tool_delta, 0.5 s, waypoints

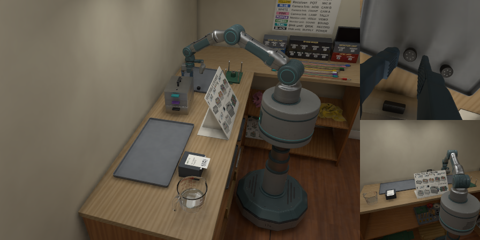R 40 1063 1994, 0 100 0, 98 0 -20, 38. Base. Camera 1116, -2 58 82, 100 3 0

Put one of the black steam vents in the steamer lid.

R501492531499500499500 B500500500
